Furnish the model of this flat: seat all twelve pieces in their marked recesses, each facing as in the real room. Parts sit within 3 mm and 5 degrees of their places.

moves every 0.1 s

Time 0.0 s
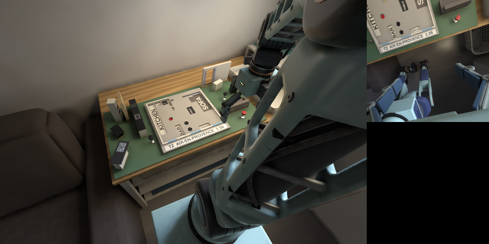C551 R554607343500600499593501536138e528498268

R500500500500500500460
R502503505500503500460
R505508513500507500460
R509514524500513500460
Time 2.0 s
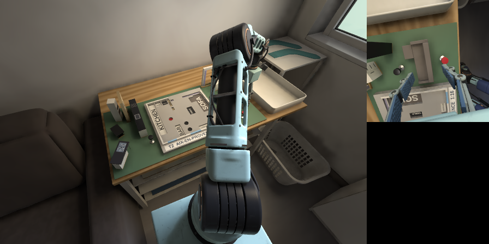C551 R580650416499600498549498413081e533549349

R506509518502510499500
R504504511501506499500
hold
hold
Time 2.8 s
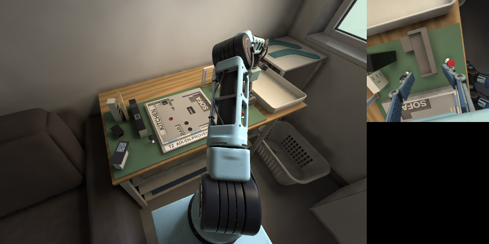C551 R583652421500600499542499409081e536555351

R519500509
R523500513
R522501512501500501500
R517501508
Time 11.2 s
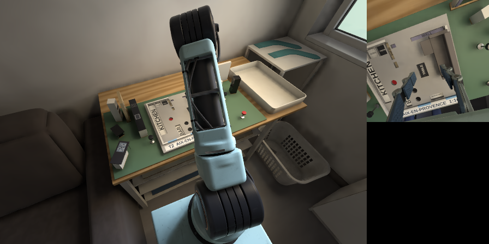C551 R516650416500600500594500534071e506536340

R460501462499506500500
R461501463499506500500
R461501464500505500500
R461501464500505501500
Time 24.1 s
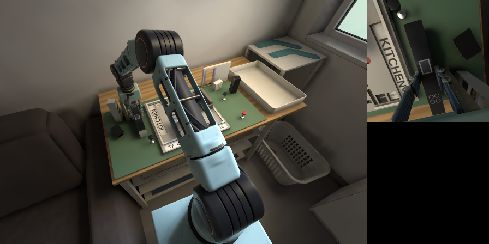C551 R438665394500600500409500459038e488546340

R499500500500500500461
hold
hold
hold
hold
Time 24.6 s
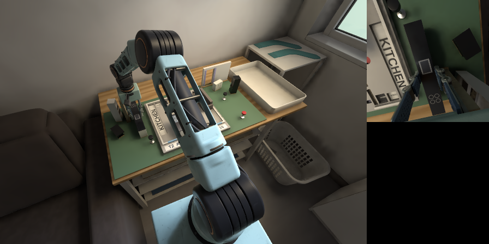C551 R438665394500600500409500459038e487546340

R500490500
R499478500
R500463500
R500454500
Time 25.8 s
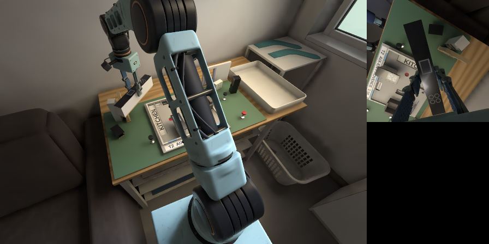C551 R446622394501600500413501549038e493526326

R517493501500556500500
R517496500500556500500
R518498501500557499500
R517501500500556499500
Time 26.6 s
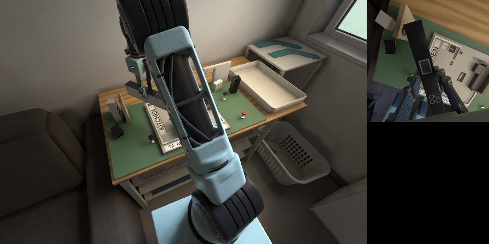C551 R460625395501600498557501582038e490522320

R513529500500545500500
R511537500500538499500
R508543500500525499500
R504545501500515500500
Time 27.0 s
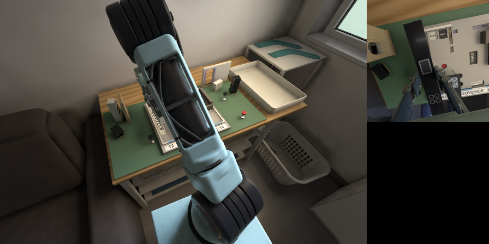C551 R464642395501600498589500545038e485527322

R501539500
R501531500500502500500
R500522500
R500514499
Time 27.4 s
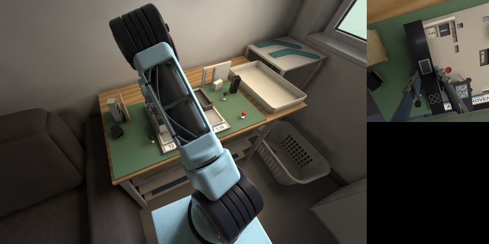C551 R465655395501600498591500542038e483533327

R500506499
hold
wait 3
R500501501500501500500
R500503501
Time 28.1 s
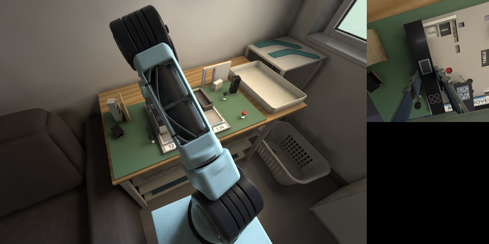C551 R465657395501600498591500541038e482534328

R500505500501501500500
R500505500
R500505500
R500505500
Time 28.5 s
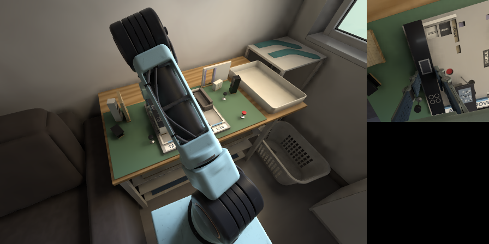C551 R465659395501600499591499541038e482535328

R500505500
R499505500
R499504500499500500500
hold
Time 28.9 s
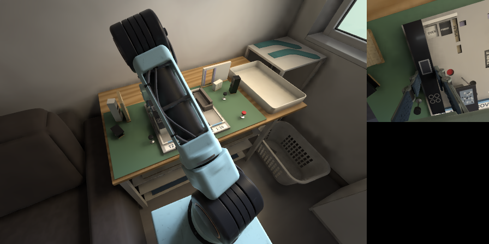C551 R465661395501600499591499540038e481536329

hold
R499499501498500500500
R500496500497500500500
R500496500
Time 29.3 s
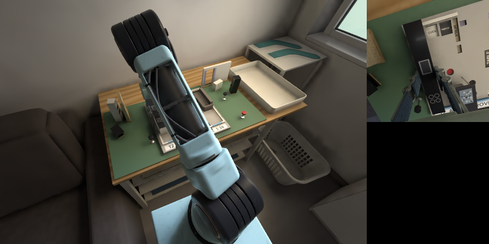C551 R465660395501600497591500540038e482536329

R500498499
R500499498
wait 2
R500500498
R500501499
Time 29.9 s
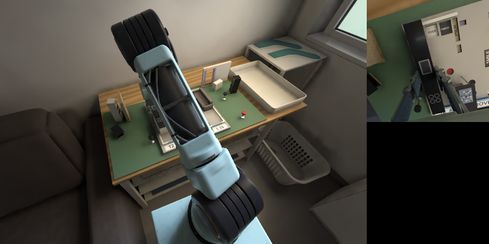C551 R465660395501600497591500541038e482536329

R500503499
R500504500
R500503500
R500501500
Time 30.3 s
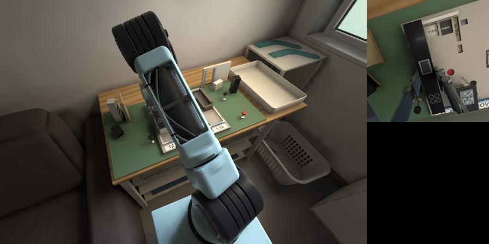C551 R465661395501600497591500540038e482537330

R500500500
R500500500500500500500
hold
R500500500500500500514
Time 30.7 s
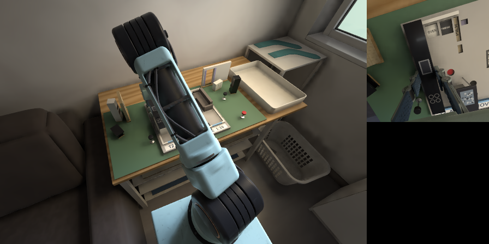C551 R465661395501600496591500540038e481537330

hold
hold
hold
R500499500
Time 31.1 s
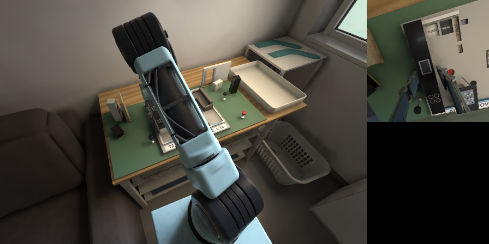C551 R465661395501600496591500540052e481537330

R500490500
R500478500
R497464499500498500500
R492458497500496500505
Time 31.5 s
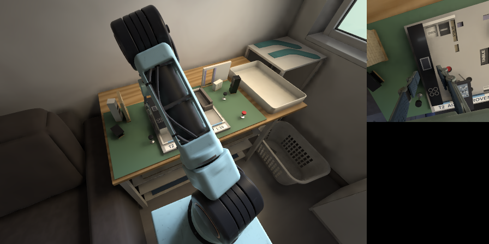C551 R464653395501600497591500541052e483533327

R481458494500490500500
R470464490500483500500
R461474487500479500500
R457483486500476500500e487500489
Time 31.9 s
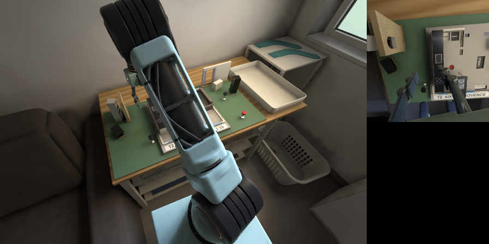C551 R452637392501600497580501561057e482527321

R454490486500475500500
R452494485500475500500
R453496485500475501500
R453497485500474501500
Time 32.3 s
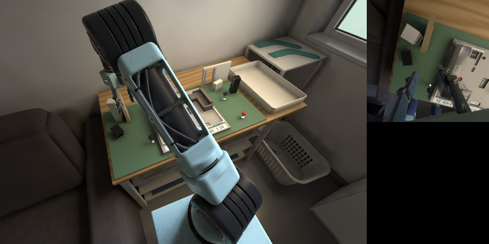C551 R432633385502600498551501586057e476530318

R453497486500474501500
R453497486500475501500
R453497485500475501500
R456497486500476501500
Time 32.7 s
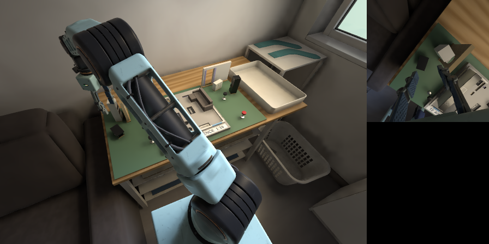C551 R412632379502600498515501599057e469537318

R462497488500479501500
R468498490500483501500
R477499493500488501500
R485499495500492501500
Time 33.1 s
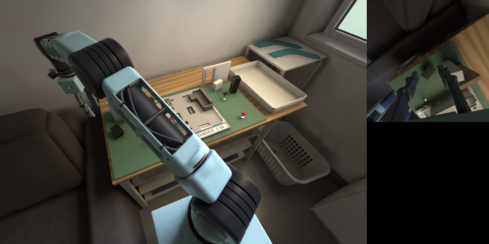C551 R398631374501600498488502599057e462545319

R493499498500496501500
hold
hold
hold
hold
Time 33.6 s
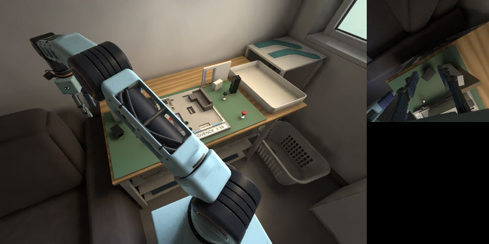C551 R396631374501600499485502599057e462545318

B504495500
B510488500
R501500502500500500500 B517480500
B522474500
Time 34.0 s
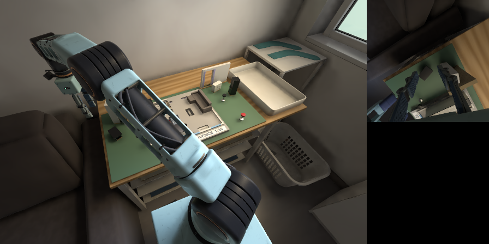C551 R396631374501600499485501599057e463545320

B525470500
B525471500
B523473500
B518479500
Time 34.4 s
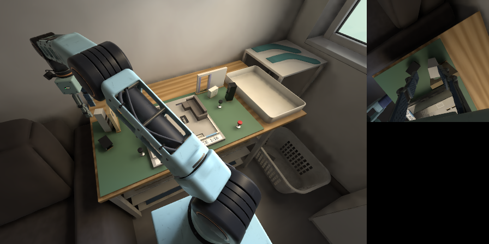C551 R396631374501600499485501599057e462545320

B512486500
B505495500
hold
hold
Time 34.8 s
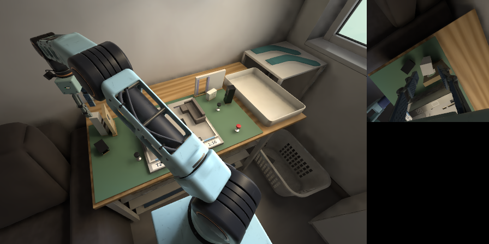C551 R396631374501600498485502599057e462545319

hold
hold
R501507499
R501514499500501500500
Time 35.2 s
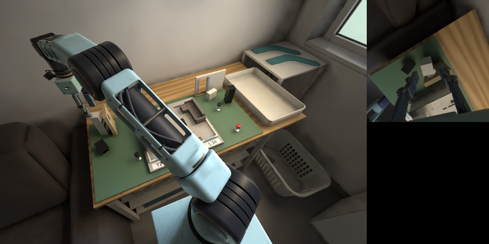C551 R396632374501600499485501599057e462545319

R501519499
R500520499
R500518500
R500514500
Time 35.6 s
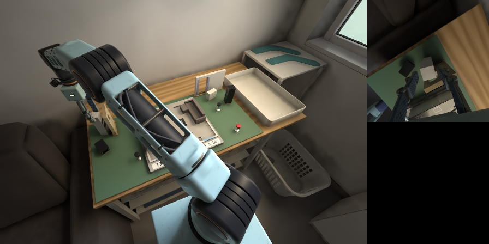C551 R396639373501600498486502599057e461547319

R500508500
R500504500
R500501500
hold
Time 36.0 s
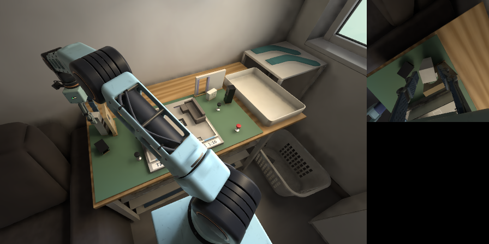C551 R396643373501600499486501599057e461548319

R500500500500500500460
R500500500500500500460
R500500500500500500460
R500500500500500500460
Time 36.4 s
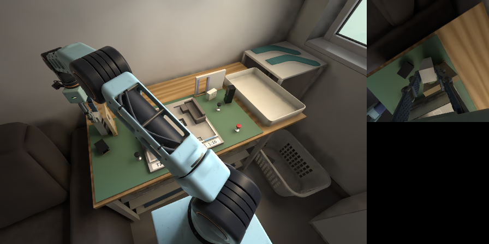C551 R396642373501600499486501599037e461548319

R500500500500500500463
hold
hold
hold
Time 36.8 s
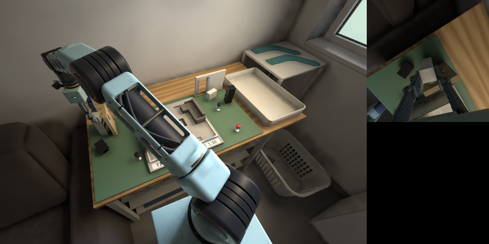C551 R396642373501600499486501599036e461548319

R500490500
R500478500
R500463500
R500453500
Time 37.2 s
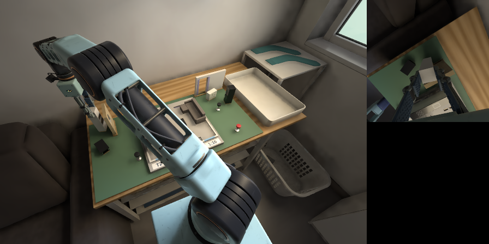C551 R396634373501600499486501599036e462545318

R501447500
R502445501500501500500
R506446502500503500500
R511448505500507500500
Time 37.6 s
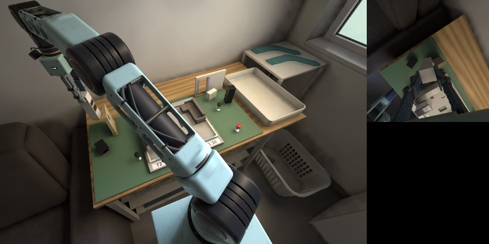C551 R397611374500600499487501599036e464541317

R519453509500513500500
R527461513499518500500
R534470516499523500500
R539479519500526499500
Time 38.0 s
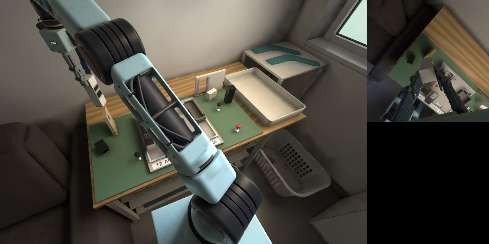C551 R410592380500600498518502598036e470536319

R542487520500528499500
R543494521500528500500
R543499521500528500500
R544503521500529499500
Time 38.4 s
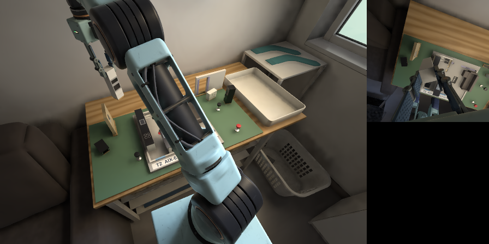C551 R429590389500600498557502582036e479528319

R542509520500528499500
R540515520500527499500
R536524518501525499500
R531534515501521500500e505497500
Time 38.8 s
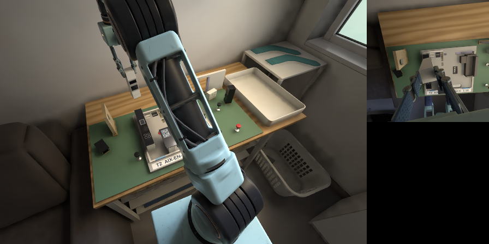C551 R445599397500600499585501553036e486524320

R523542511500515500500
R515548508500510500500
R507551504500505499500
R502550501
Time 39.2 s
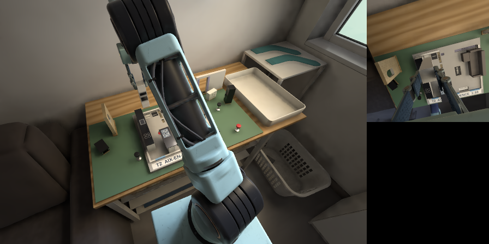C551 R451617400500600498591501542036e485527322

R499543500
R500535500
R500524500
R500516499
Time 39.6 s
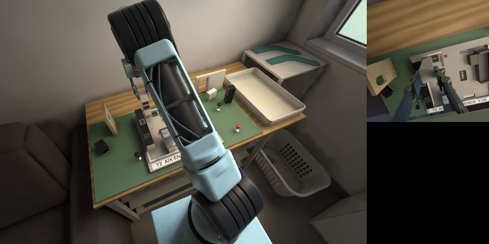C551 R451633400500600499591500542036e483531325

R500507499
hold
hold
hold
R499500500500501500500
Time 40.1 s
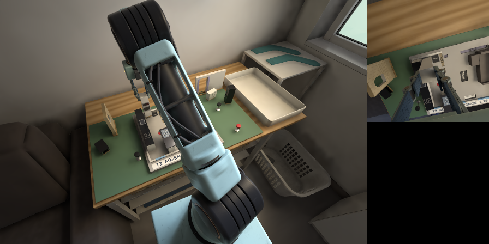C551 R451635400500600499591500542036e483531325

R498502500
R497503500
R498503500501501501500
R499503500
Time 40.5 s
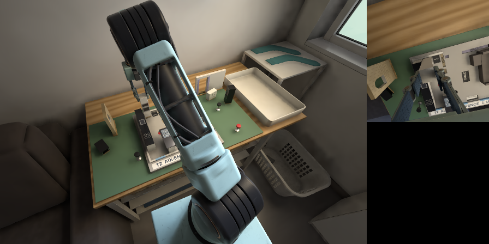C551 R451636400500600499592501540036e483532325

R500503500500500500500
R500505500
R500506500
R500505500
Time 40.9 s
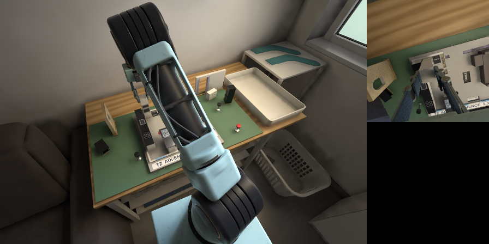C551 R451638400500600499591500540036e482532326

R500504500
R500503500
hold
hold
R500501500500500500515
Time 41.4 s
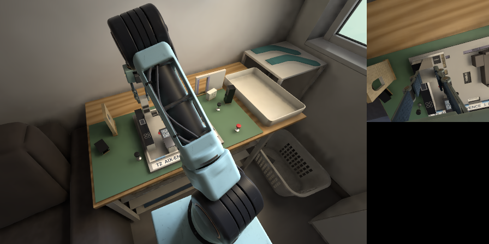C551 R451639400500600499591501540036e482533326

hold
hold
hold
R500494500
